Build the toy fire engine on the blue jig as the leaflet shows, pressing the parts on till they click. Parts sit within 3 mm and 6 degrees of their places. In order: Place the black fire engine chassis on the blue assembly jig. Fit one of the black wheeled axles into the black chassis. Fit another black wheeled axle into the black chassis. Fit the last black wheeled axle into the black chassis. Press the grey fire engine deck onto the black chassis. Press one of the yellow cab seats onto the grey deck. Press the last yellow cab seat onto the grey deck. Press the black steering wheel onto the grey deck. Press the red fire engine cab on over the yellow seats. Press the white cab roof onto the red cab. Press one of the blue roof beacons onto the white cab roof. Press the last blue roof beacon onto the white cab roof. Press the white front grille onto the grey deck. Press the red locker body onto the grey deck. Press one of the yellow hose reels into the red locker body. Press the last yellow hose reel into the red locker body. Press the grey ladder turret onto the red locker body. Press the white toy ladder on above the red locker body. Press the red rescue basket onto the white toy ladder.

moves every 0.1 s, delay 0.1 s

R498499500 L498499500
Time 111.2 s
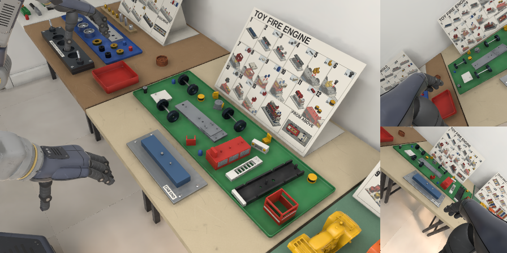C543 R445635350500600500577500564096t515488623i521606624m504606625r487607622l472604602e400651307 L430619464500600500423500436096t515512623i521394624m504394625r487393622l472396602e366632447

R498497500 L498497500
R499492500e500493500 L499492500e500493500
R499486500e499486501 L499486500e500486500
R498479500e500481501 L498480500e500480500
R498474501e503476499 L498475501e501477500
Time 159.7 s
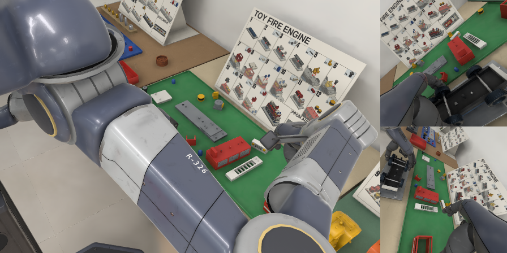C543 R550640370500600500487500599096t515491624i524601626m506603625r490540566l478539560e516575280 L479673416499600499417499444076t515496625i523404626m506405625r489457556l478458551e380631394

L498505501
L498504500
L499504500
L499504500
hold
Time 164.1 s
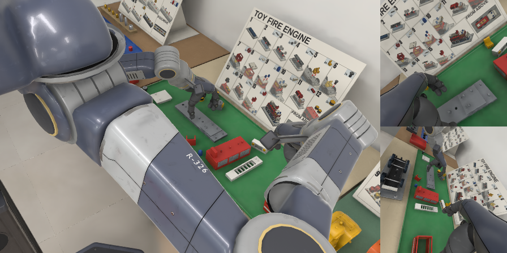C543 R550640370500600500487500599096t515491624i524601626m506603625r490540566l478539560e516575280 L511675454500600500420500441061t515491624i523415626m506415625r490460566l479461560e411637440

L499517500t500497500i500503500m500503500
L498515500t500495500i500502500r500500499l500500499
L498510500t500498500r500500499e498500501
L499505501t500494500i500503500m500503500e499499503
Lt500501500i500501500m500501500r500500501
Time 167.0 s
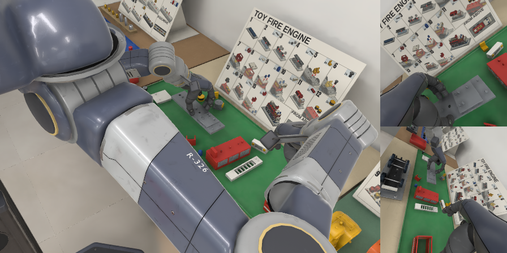C543 R550640370500600500487500599096t515491624i524601626m506603625r490540566l478539560e516575280 L507667447500600500419500441037t514478624i523428625m506425625r490458559l479459554e410637438

L469492449t502482496r499500498l500499499
L468496448500501500500t502480495i499508498m500511496r500499498l500499499
L469497449
L472496455t503478494i499509498m499512496l500500499e476497465
L476497462500501501500
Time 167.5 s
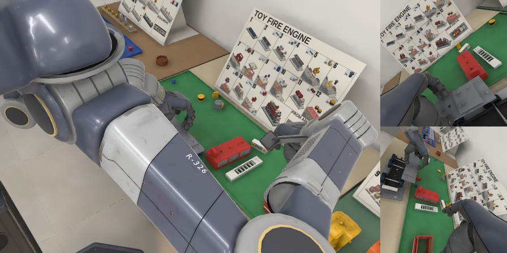C543 R550640370500600500487500599096t515491624i524601626m506603625r490540566l478539560e516575280 L490663417501600500419501442036t514478624i523429625m507425625r490457557l478459552e394639414

L483502474
L490506485
L494505493
hold
hold
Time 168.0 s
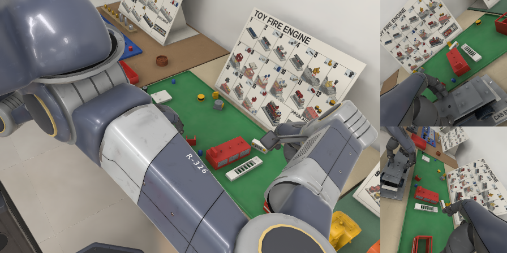C543 R550640370500600500487500599096t515491624i524601626m506603625r490540566l478539560e516575280 L485664409500600500418500443036t514478624i523428625m506425625r490457557l478459552e389638408

hold
L499500501500499499500
L500501501500497499500
L500503500499497499500
L499504500
L498505500500499500500
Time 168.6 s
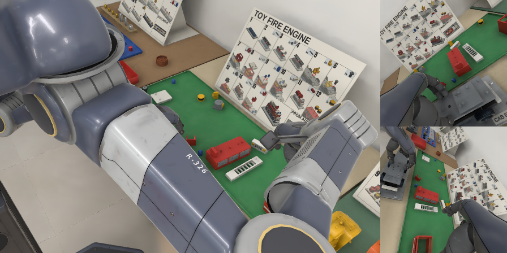C543 R550640370500600500487500599096t515491624i524601626m506603625r490540566l478539560e516575280 L485666409501600500420500440036t514478624i523428625m506425625r490457557l478459552e389637407

L498505500
L499504500
L499504500
L499504500
L498505500
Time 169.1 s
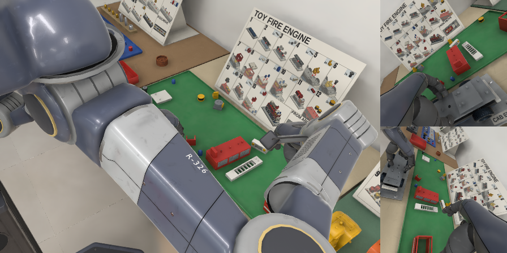C543 R550640370500600500487500599096t515491624i524601626m506603625r490540566l478539560e516575280 L485668409501600500420500439036t514478624i523428625m506425625r490457557l478459552e388637407

L498505501
L498504500
L499503500
L499504501
L499504501
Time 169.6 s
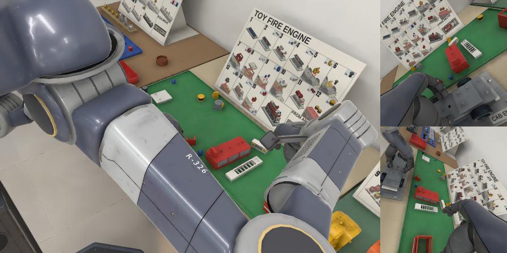C543 R550640370500600500487500599096t515491624i524601626m506603625r490540566l478539560e516575280 L485671409500600500420500439036t514478624i523429625m506426625r490457557l478459552e387637406

L499504500
L499506500
L499500501500500500500
L499499501
hold
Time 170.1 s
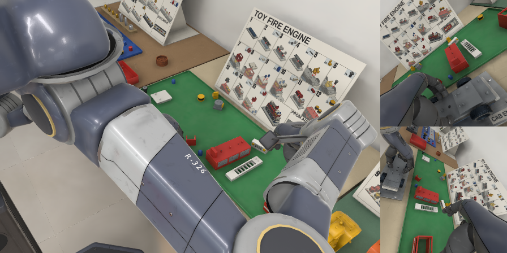C543 R550640370500600500487500599096t515491624i524601626m506603625r490540566l478539560e516575281 L485671409501600500420501439036t514479624i523429625m506426625r490457557l478459552e387637406

hold
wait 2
Lt503477494i499509498r499500499l500499499
L499500500t503482495i499506498m500509497r499500500l501500500
Lt502496499i500497500m500500499r500502504l500500503
Lt501509500i500488500m500491500r501503506l501503505
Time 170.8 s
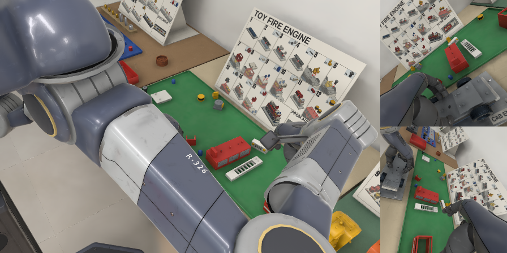C543 R550640370500600500487500599096t515491624i524601626m506603625r490540566l478539560e516575280 L485671409501600500420501439037t514479624i523429625m506426625r490458557l478459552e387637405

Lt501513500i501486500m500489500r500502507l500502504
L499500501t501515501i501489501m500490501l500501503
Lt501509500r500499503l500500502
L498500500t500502500i500499500m500499500r500500502
Ri499502499m500499500 Lt500499500r500500502l501500502
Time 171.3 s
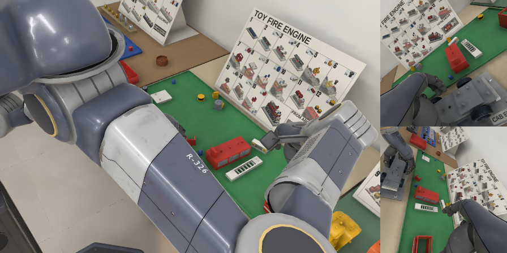C543 R550640370500600500487500599096t515491624i524601626m506603625r490540566l478539560e516575280 L485671409501600500420501439063t515493624i524415626m506415626r490460565l478461557e387637405

Rt500499500i497503499m499485499
Rt500498500i495504499m498457485
Rt500497500i493505498m500445461 Ll500500501
Rm501459453
Rm502483465
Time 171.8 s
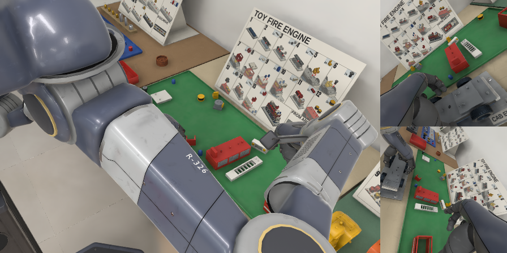C543 R550640370500600500487500599072t515489623i516604624m505547591r490540566l478539560e516575280 L485671409501600500420501439062t515492624i524415625m506415625r490460566l478461559e387637405

hold
Rm500499495
hold
R499501504t500512502i499494502m500500499 L499496500
R501506515500498500500t500517501i499489501 L498488500
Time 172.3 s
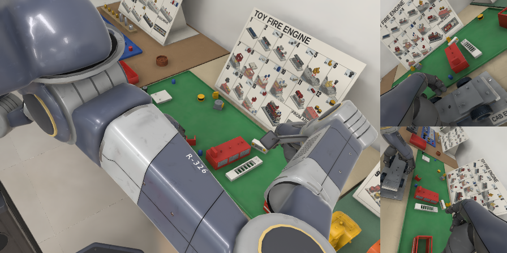C543 R550640371500600500487500599069t515490623i515604624m506543574r490540566l478539560e517575281 L485671409501600500420501439062t515492624i524415625m506415625r490460566l478461559e387637406

R503512527500496500500t500516501i500488501 L497482506499503500500
R504518538500494500500t500511500i500489500 L495480519499508500500
R505522546500493499500t500514500i500489500e527513541 L491481533500513501500
R506524552500492499500t500515500i500488500e527513549 L487482544500517501500
R506525554500492500500t500513500i500489500 L486483551500520500500
